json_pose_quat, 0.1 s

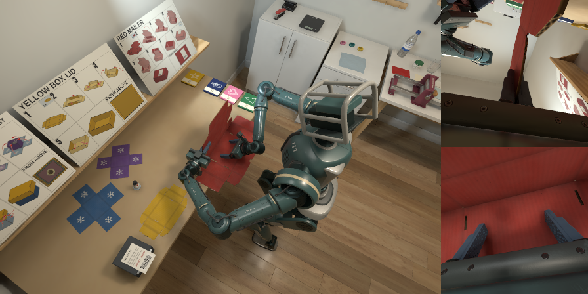R 430 15 819, 77 1 -64, 1 -100 0, 100. L 499 112 942, 1 -100 6, 100 1 -2, 3. Base. Camera 168 716 1957, 22 -51 -83, -88 -48 6
{"right": {"position": [0.430, 0.015, 0.819], "rotation": [0.001, -0.906, -0.003, -0.424], "gripper": 0.100}, "left": {"position": [0.499, 0.112, 0.942], "rotation": [0.515, 0.477, 0.490, -0.517], "gripper": 0.003}, "base": [0.000, 0.000, 0.000]}

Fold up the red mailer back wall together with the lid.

{"right": {"position": [0.429, 0.014, 0.811], "rotation": [0.000, -0.910, -0.003, -0.414]}, "left": {"position": [0.466, 0.111, 0.940], "rotation": [0.554, 0.548, 0.439, -0.447], "gripper": 0.005}}
